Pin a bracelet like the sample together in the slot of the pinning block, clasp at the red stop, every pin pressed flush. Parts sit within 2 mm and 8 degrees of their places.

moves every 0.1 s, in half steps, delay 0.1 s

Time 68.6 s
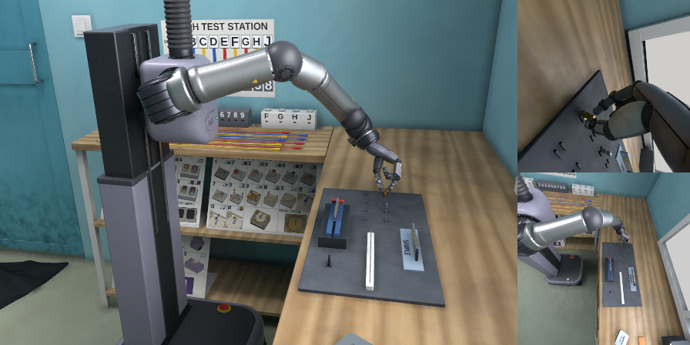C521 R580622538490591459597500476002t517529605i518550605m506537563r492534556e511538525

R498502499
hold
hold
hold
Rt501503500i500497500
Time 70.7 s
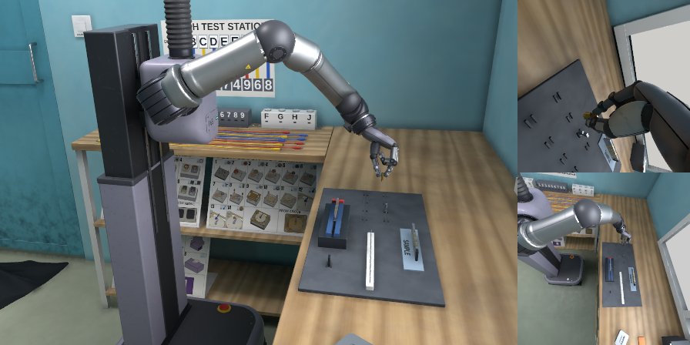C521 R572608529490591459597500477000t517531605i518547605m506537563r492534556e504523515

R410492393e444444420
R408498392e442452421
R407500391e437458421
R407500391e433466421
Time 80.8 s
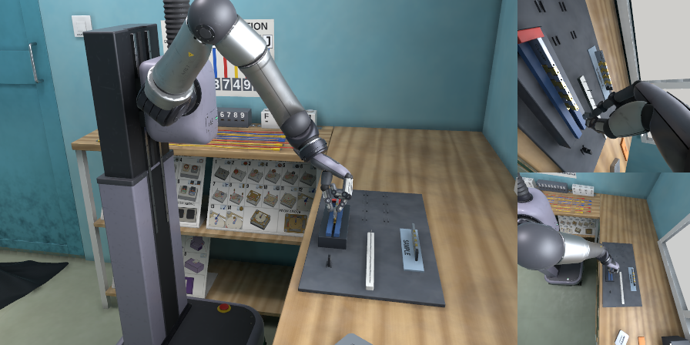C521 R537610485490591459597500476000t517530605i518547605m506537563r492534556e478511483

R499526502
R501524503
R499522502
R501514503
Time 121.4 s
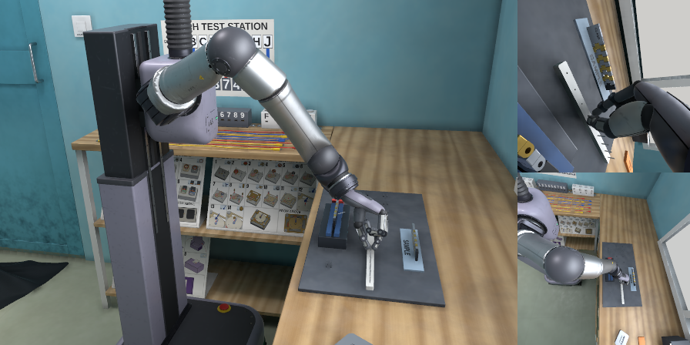C521 R553623466496591458597493477000t518533604i518547605m506537563r492534556e486525477

R498464504
R496436514
R489420530
R476424562
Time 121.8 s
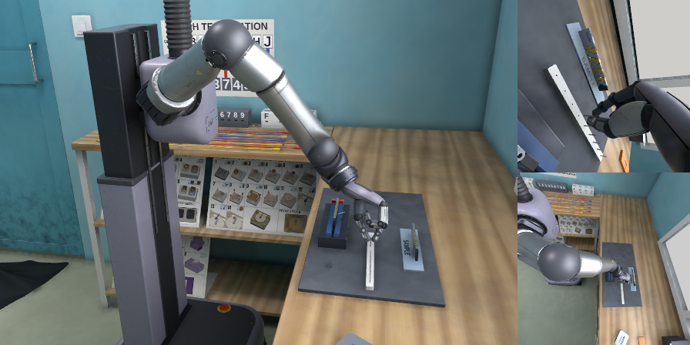C521 R552615468496591458597493477000t518533604i518547605m506537563r492534556e483520479

R465442592
R458466611
R457482612
R459494604
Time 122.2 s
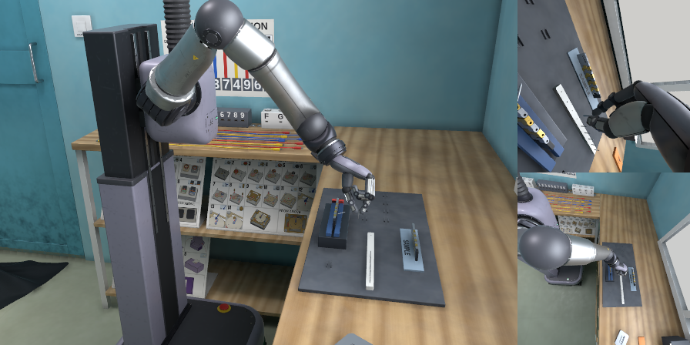C521 R547608483496590458597493477000t518533604i518547605m506537563r492534556e481512485

R462498593
R469502578
R475506564
R485512544
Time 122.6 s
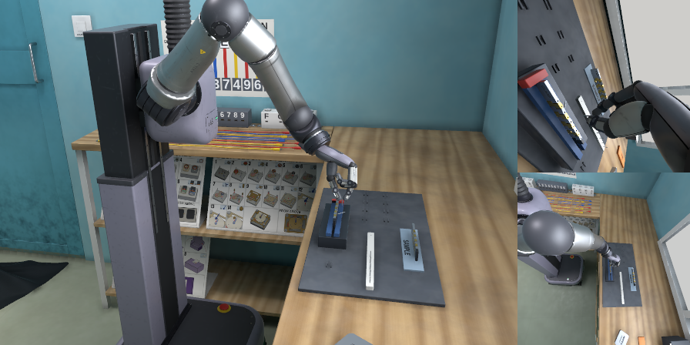C521 R541608496496590458597493477000t518533604i518547605m506537563r492534556e484510490

R490514526
hold
R498506505
hold
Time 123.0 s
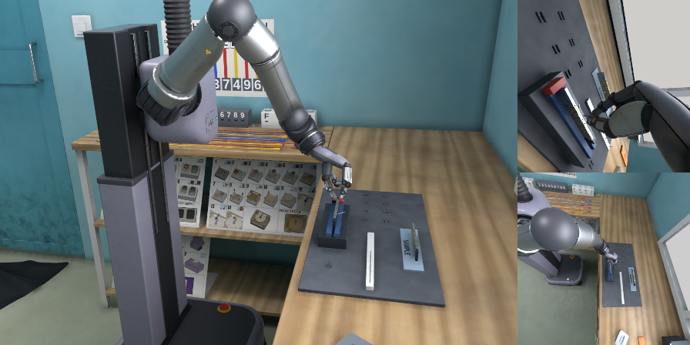C521 R540610500496590458597493477000t518533604i518547605m506537563r492534556e486511491

R499500502
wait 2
R499500502
R499502502
hold
R501502503
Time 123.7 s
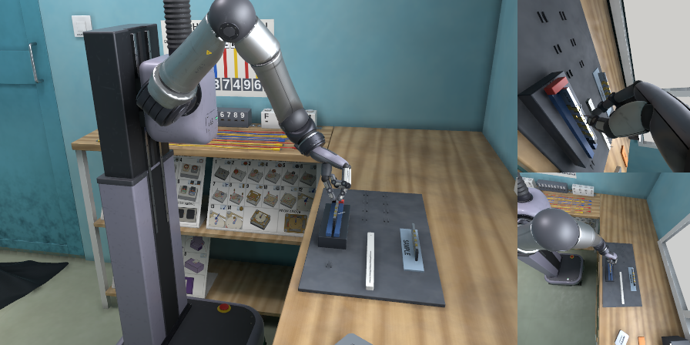C521 R540610500496590458597493477000t518533604i518547605m506537563r492534556e486511491

hold
hold
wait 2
R497500503
hold
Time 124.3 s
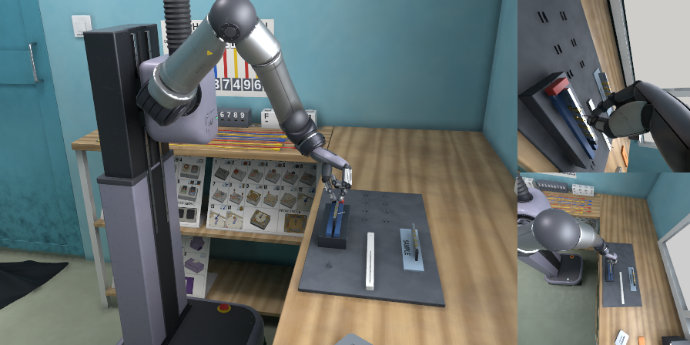C521 R540610500496590458597493477000t518533604i518547605m506537563r492534556e486512491

hold
R499500502
R499502502
hold
hold
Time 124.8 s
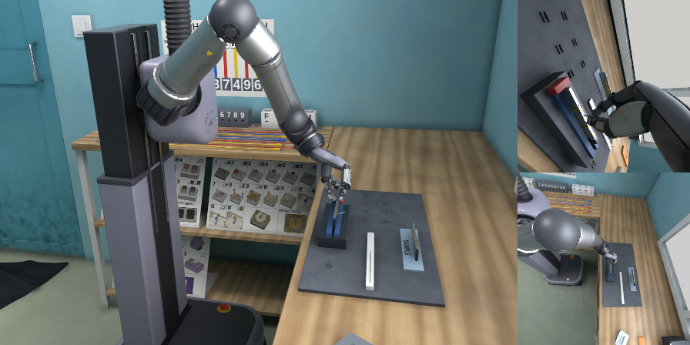C521 R540611500496590458597493477000t518533604i518547605m506537563r492534556e487512491

hold
hold
R501496503
R501494503
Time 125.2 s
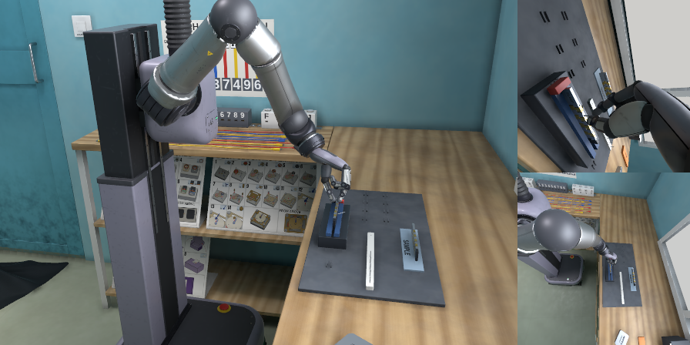C521 R540611500496590458597493477000t518533604i518547605m506537563r492534556e487512491

R501492503e501492503
hold
hold
hold
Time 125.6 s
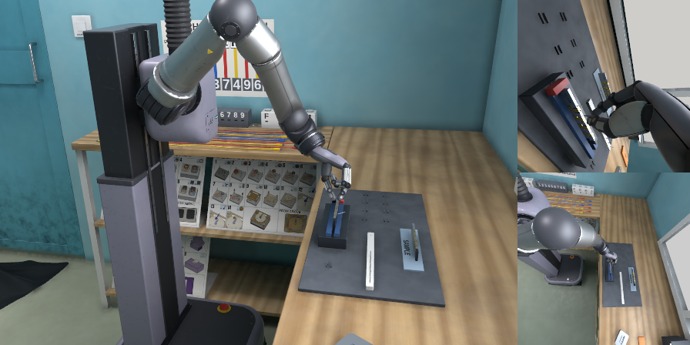C521 R540610500496591458597493477000t518533604i518547605m506537563r492534556e487511492

hold
R500500500
R500502500
hold
R499502502
R499502502
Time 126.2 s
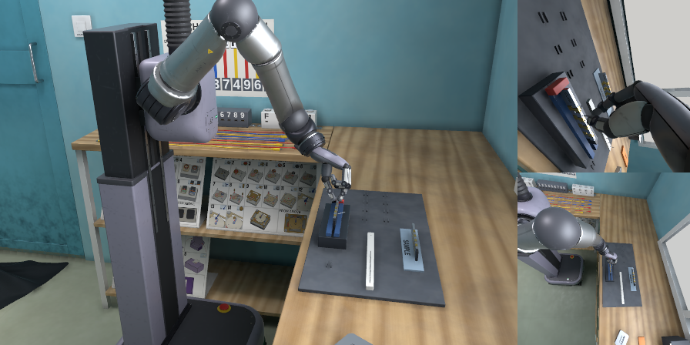C521 R540610500496590458597493477000t518533604i518547605m506537563r492534556e487511492

R499502502
hold
hold
hold
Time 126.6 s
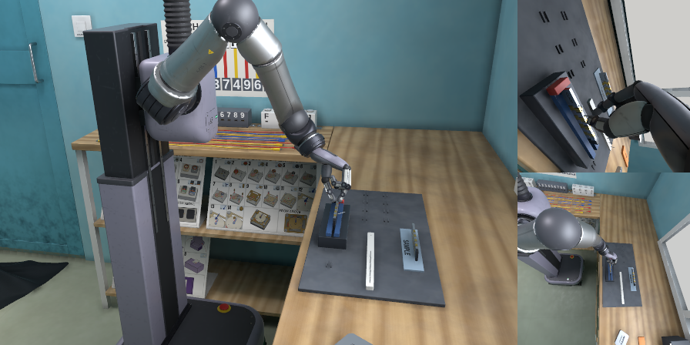C521 R540611500496590458597493477000t518533604i518547605m506537563r492534556e487511492

R499504502
R499508502
R499510502
R499508502
R499508502
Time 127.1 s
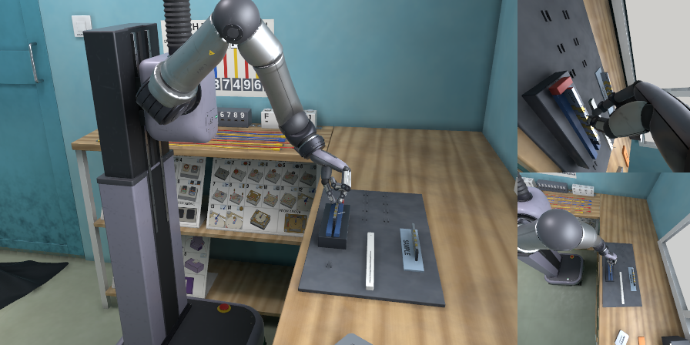C521 R540612500496590458597493477000t518533604i518547605m506537563r492534556e488512492

R499508502
R499508502
hold
hold
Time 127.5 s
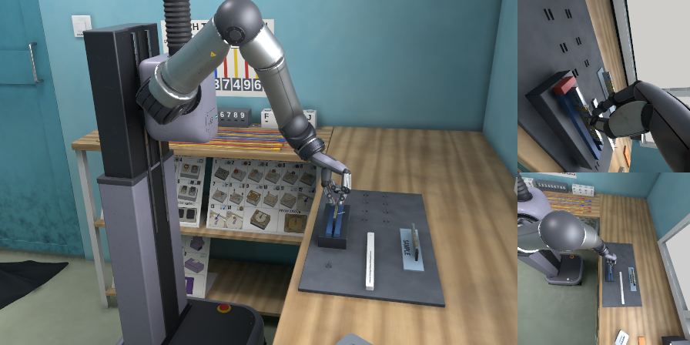C521 R540614500496591458597493476000t518533604i518547605m506537563r492534556e489513492

hold
hold
Rt500495501i500503500
hold
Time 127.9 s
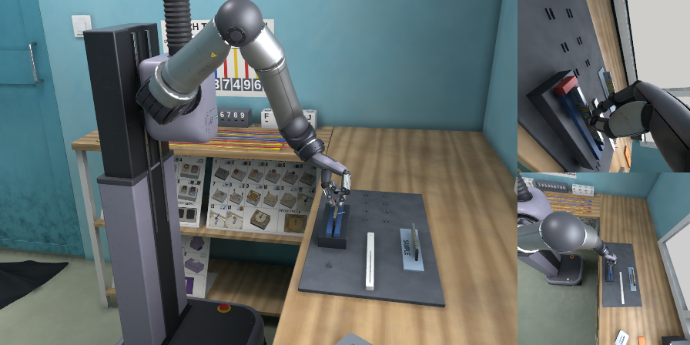C521 R540614500496590458597493477000t518533604i518547605m506537563r492534556e489513492

hold
hold
hold
Rt500499500
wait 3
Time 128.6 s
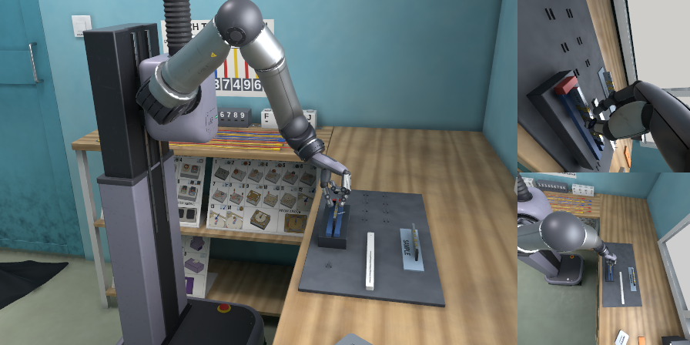C521 R540614500496590458597493477003t517528605i518550605m506537563r492534556e489513492

R501484498
R502472490
R510468463
R518476431
R530484400
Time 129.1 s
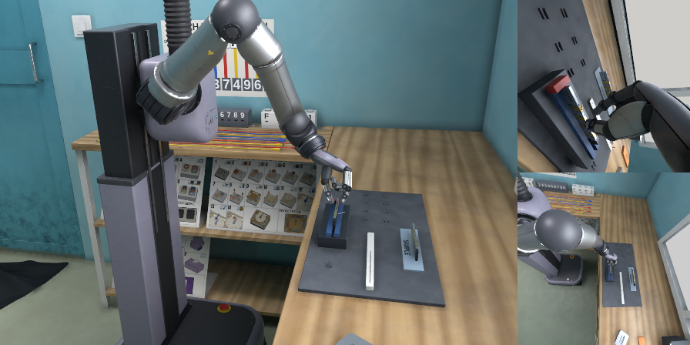C521 R541610497496590458597493477003t517528605i518550605m506537563r492534556e485511489

R535492380
R537496376
R534500377
R531508389
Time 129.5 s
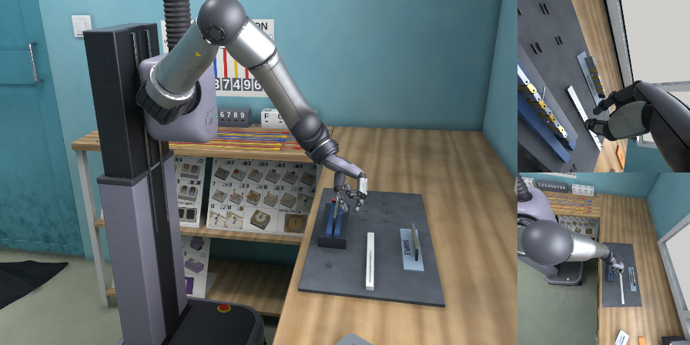C521 R547609478496591458597494476003t517528605i518550605m506537563r492534556e480513482

R526520404
R519538430
R513550453
R507554475
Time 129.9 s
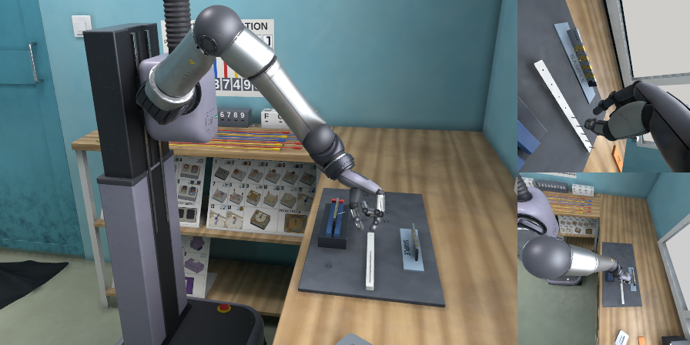C521 R551613463496591458597494477003t517528605i518550605m506537563r492534556e481519478

R502550490
R501538498
R499528502
R499516502
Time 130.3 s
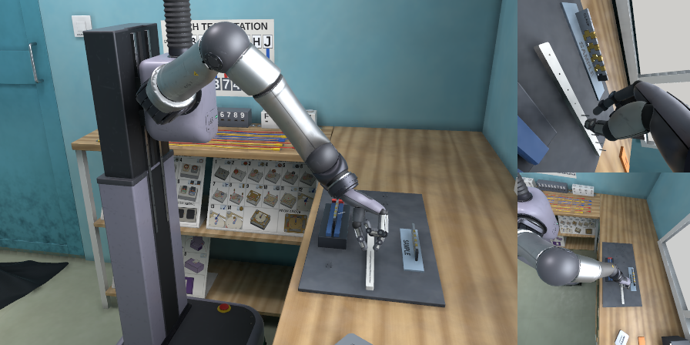C521 R551621461496591458597494476003t517528605i518550605m506537563r492534556e483525475

hold
hold
hold
hold
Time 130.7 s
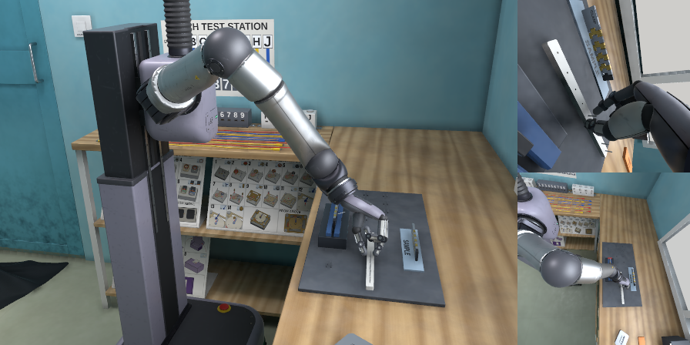C521 R551623461496591458597493477003t517528605i518550605m506537563r492534556e484525475

Rt500506499i500497500
hold
Ri500497500
hold
hold
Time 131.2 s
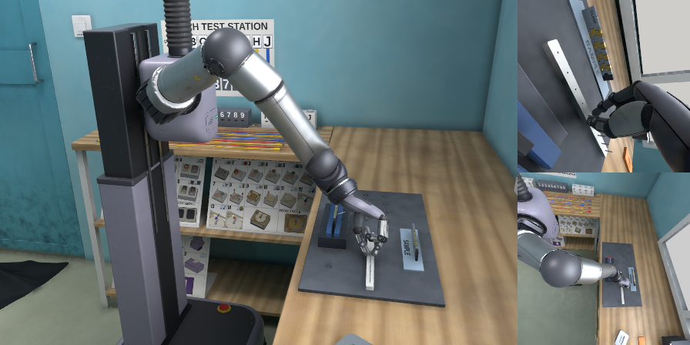C521 R551623461496591458597493477000t517533604i518547606m506537563r492534556e484525475

hold
hold
hold
hold
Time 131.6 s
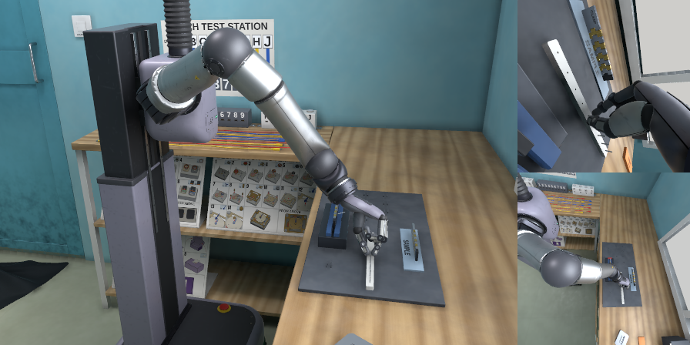C521 R551623461496591458597493477000t517533604i518547606m506537563r492534556e484525475

R499486502
R499470502
R498446508
R494428519
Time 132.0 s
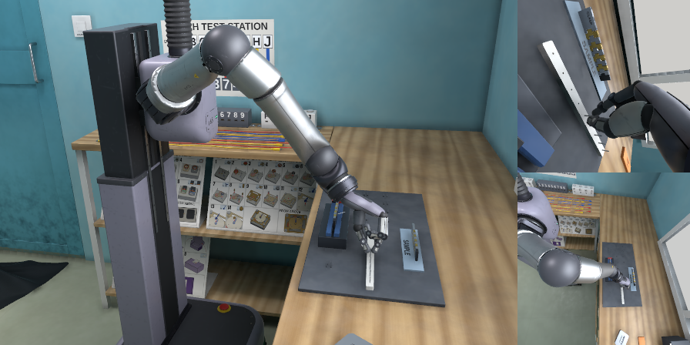C521 R551619461496591458597493477000t517533604i518547606m506537563r492534556e482523476

R485424548
R476434577
R468456600
R465476611
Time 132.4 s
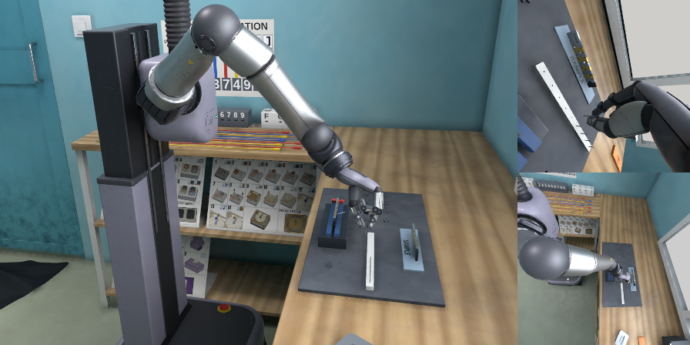C521 R548608471496591458597493477000t517533604i518547606m506537563r492534556e479514480

R463492611
R466496603
R469500591
R474502581
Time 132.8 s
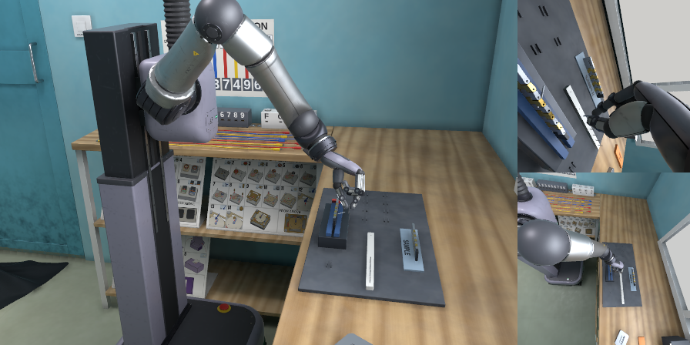C521 R543607487496590458597493476000t517533604i518547606m506537563r492534556e481511486

R478504567
R482506553
R489510534
R493514521
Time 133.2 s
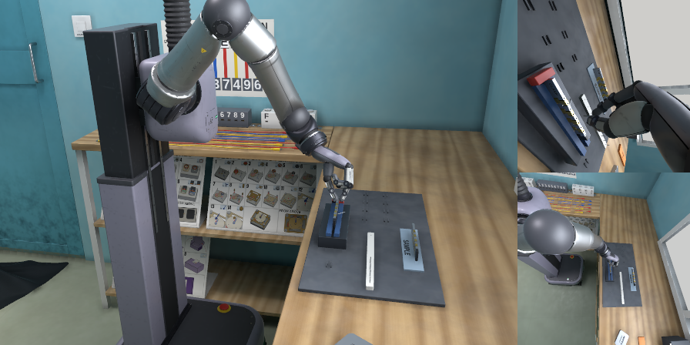C521 R540608496496590457597493477000t517533604i518547606m506537563r492534556e484510490

hold
hold
hold
hold
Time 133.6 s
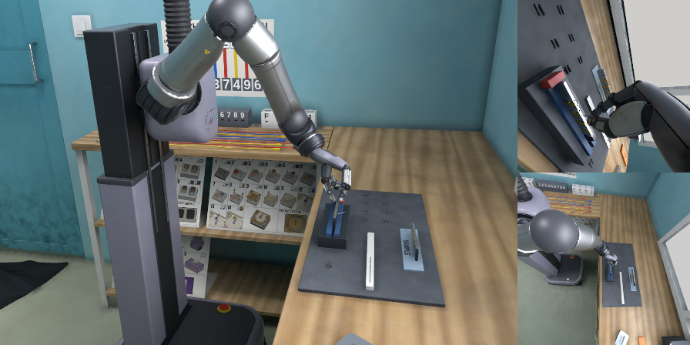C521 R540610497496590458597493477000t517533604i518547606m506537563r492534556e485511490

R499500502
R499502502
hold
R499502502
R499502502
hold
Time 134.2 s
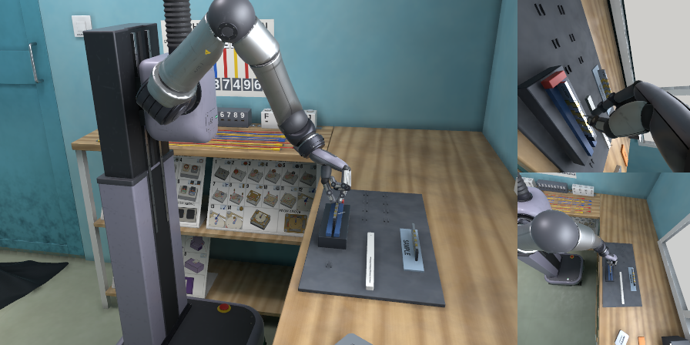C521 R540611497496591458597493477000t517533604i518547606m506537563r492534556e486511490

hold
R499500502
hold
hold
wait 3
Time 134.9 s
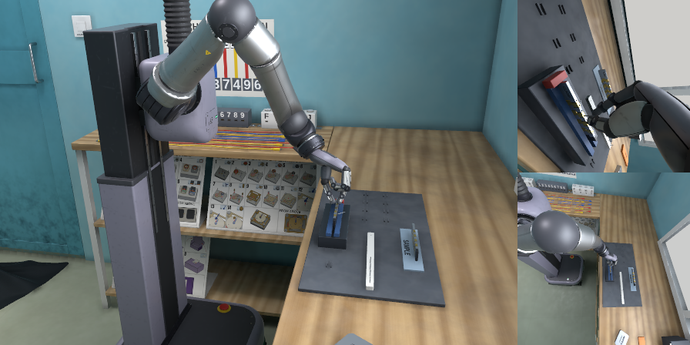C521 R540611497496590458597493477000t517533604i518547606m506537563r492534556e486512490

R499502502
R499506502
R499510502
R499510502
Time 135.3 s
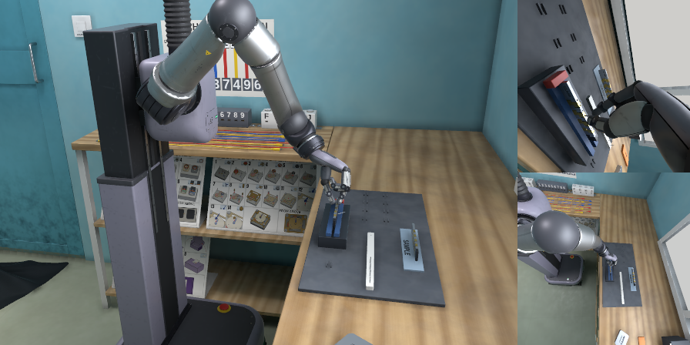C521 R539612497496591458597493477000t517533604i518547606m506537563r492534556e487512490

R499510502
R499510502
hold
hold
